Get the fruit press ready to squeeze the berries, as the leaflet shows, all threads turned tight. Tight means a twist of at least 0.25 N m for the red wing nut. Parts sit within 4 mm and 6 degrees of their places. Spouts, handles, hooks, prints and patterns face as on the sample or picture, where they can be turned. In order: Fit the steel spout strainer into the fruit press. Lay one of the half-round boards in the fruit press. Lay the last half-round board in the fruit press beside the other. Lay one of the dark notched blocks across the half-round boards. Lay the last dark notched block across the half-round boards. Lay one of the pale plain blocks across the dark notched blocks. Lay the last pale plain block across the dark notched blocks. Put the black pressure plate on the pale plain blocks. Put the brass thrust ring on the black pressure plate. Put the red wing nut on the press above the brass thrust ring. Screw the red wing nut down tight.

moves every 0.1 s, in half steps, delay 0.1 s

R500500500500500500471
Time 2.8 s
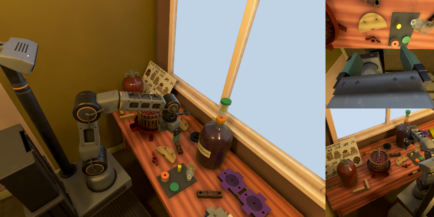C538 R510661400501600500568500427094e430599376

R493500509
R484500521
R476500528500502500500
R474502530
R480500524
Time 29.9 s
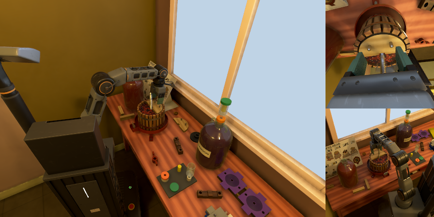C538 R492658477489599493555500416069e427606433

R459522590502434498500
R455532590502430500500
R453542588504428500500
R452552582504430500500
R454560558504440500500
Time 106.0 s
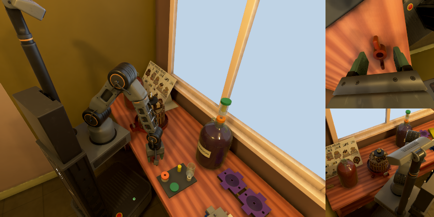C538 R492713400500600500404500472064e460586410

R500520502500500500460
R500510500500500500460
R500504500500500500460
R500500500500500500460
R500498500500500500466
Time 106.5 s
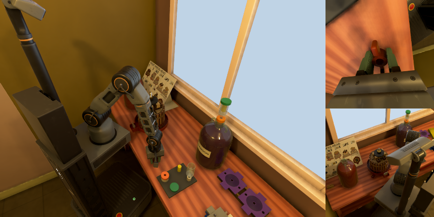C538 R492716400500600500404500472034e462588410

hold
hold
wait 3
R500484500
R500466504
R497440516500496500500
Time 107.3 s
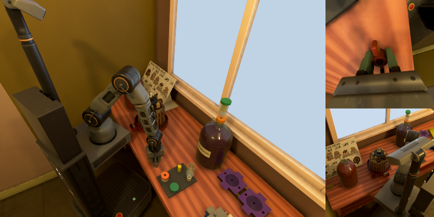C538 R492714400501600500404501472034e460585411

R497418532500490500500
R494400553500484500500
R492394571502482500500
R490394579502480500500
R490394581502478500500
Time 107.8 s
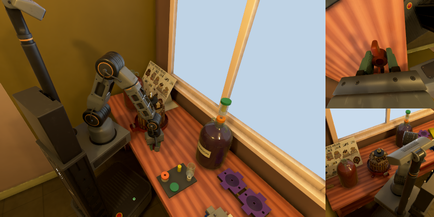C538 R491690413501600500408501461034e437572422

R493394583502478500500
R493396585500478500500
R493398587500478502500
R491400589502478502500
R493400589502480500500
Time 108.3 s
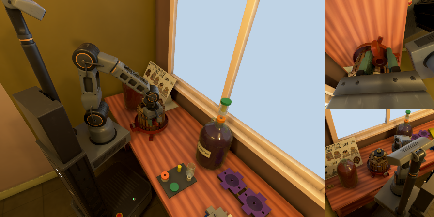C538 R489663436501600500418501443034e415569425

R491400589500480500500
R489402593500478500500
R488410597502478500500
R484432596502478502500
R481458588500482502500
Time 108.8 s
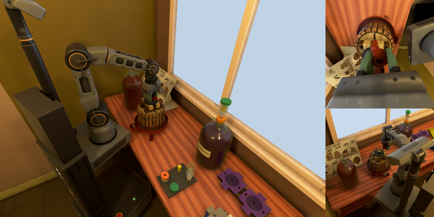C538 R485638460502600501430502428034e411569424

R487490559500488500500
R494514531
R499518510502498500500
R500508504
hold
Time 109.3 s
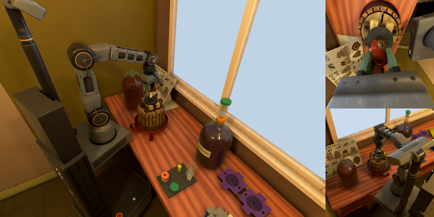C538 R483637470501600501436501423034e414569425

hold
hold
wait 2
R500502500
R500506500498500502500
R500508500
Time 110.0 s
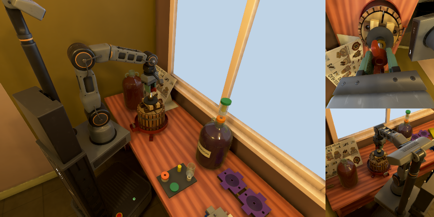C538 R483638471501600501436501423034e414569425

R500510502
R500510500
R500508500
R500508500
R500510500
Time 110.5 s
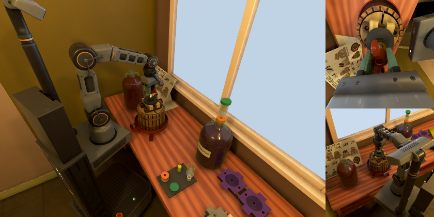C538 R483641471500600500436500423034e415569426

R500510500
R500508500
R500508500
R500510500
hold
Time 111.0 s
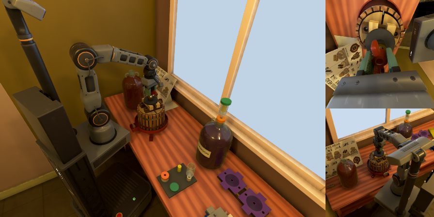C538 R483643471500600500436501423034e416569426

R500504500
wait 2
R500504500500524500500
R500504500500550500500
R500504500500572500500
R500504500500586500500
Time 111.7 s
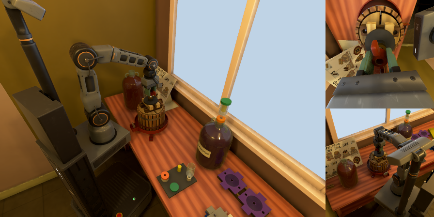C538 R483643471500600500420501440034e416569426

R500504500500592500500
R500504500500588500500
R500504500500572500500
R500506500500552500540
R500506500498528500540
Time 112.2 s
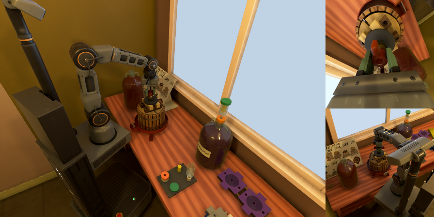C538 R483644471501600501400500508034e416569426

R500504500498510500540
R500504500500502500540
R500500500500500500540
R500500500500500500538
hold
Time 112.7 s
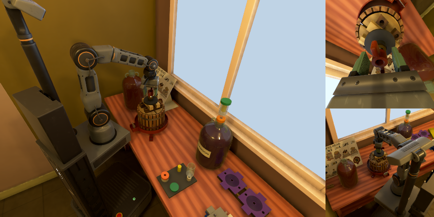C538 R483644471500600500401500516066e416569426

hold
hold
hold
hold
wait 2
R498492500
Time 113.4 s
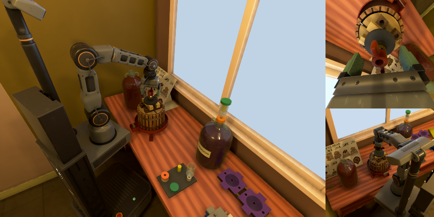C538 R483644471500600500401500516090e416569426

R492486497
R478484482500496500500
R467486465500492500500
R460490451500488502500
R458496449500486502500
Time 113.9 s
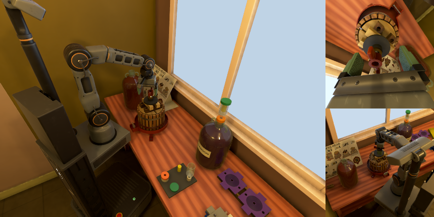C538 R477641464500600500401500511090e408569421

R455500463500484500500
R453500484500484500500
R452500508500484500500
R456500528500486500500
R468502549500486500500
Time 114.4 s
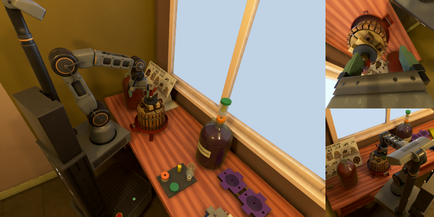C538 R465641462501600500400501497091e398571414

R481502562500484502500
R497502566500484502500
R509502563500484500500
R526502550500484500500
R539502531500484500500
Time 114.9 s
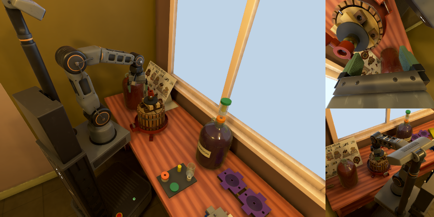C538 R464641477500600500401500484090e406570417

R549502510500486502500
R558504493502484500500
R560504469500482500500
R546502444500482500500
R534502429500484500500
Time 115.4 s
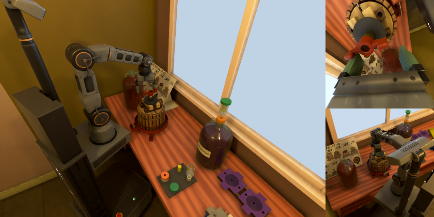C538 R478641473500600500405500469090e413569424

R526502422500484500500
R506500425500484500500
R489500435498486500500
R472500450498486500500
R461500469498486500500
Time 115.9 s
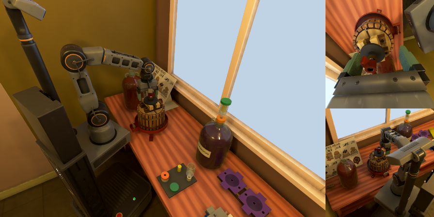C538 R478642455500600501410500456091e404570420

R451500492500486500500
R447500512500484500500
R451500534500484500500
R458502550500486500500
R471502559500486500500
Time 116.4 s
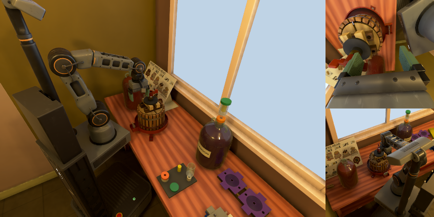C538 R466642459500600500416500445090e397571415

R485502561500484500500
R508502554500484502500
R527502542500484502500
R544502525500484500500
R551502514500486500500
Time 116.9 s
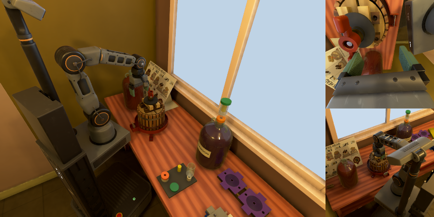C538 R469642472500600500426500433090e407569419

R537502505500492500500
R516502501500496500500
hold
hold
R529502482500494502500
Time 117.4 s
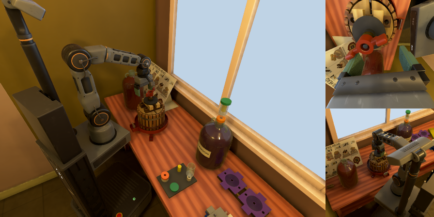C538 R473642473500600500429500430090e410569422

R555502463500488502500
R564502447500486500500
R555502441500484500500
R533500439500484500500
R513500441500486500500
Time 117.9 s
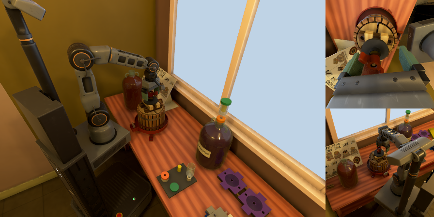C538 R486643461500600501437500422090e413569425

R490500447500486498500
R473500458498486498500
R456500475498484500500
R443500495500484500500
R437500513500486500500
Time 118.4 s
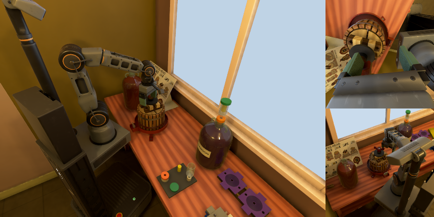C538 R480643451500600500449500414091e405570422

R438500527500486500500
R451500540500484502500
R468500549500484502500
R492502551500484500500
R512502549500484500500
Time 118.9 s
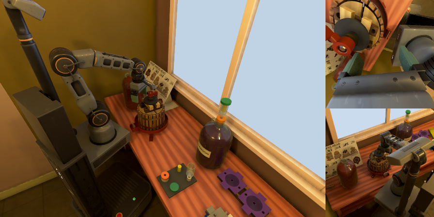C538 R468643461500600500463500407090e400571416

R535502541500486502500
R553502530500486502500
R569502513500484500500
R578502496500484500500
R579502480502486500500
